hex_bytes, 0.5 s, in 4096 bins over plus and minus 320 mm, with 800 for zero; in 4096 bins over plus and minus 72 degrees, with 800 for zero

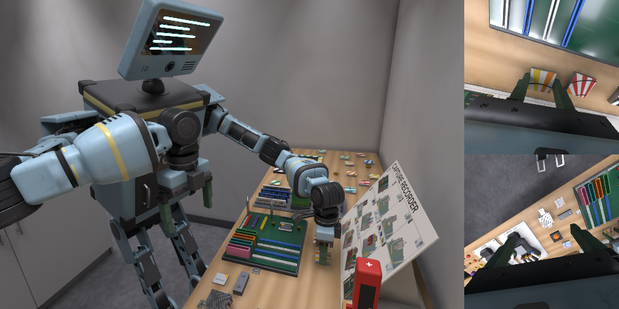R -117 325 518, -1 100 0, 62 0 78, 110. L 248 581 656, 0 100 0, 32 0 95, 46. Base. Camera 602, -2 34 94, 100 6 0

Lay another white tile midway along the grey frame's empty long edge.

8008008008008008000008818DB6B78007FD9CCAA5800800800
